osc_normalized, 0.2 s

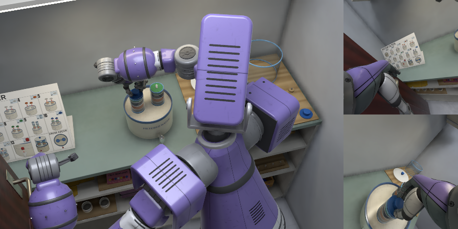R 551 -88 236, -3 -1 -100, -5 -100 1, 30, tips 14 22 125, 24 66 125, 6 68 125, -10 43 56. L 392 376 312, 0 0 -100, -100 0 0, 96, tips 15 12 123, 21 -106 124, 4 -106 125, -13 -107 122. Base. Camera -299 445 1307, 48 -40 -78, -67 -74 -3

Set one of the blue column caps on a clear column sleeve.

[0.000, 0.000, 0.000, 0.000, 0.000, 0.000, 0.29, 0.000, 0.000, 0.000, 0.000, 0.008, 0.000, 0.000, 0.009, 0.000, 0.000, 0.000, 0.000, 0.000, 0.000, 0.000, 0.000, 0.000, 0.000, -1.00, 0.000, 0.000, 0.000, 0.000, 0.000, 0.000, 0.000, 0.000, 0.000, 0.000, 0.000, 0.000, 0.000, 0.000, 0.000]
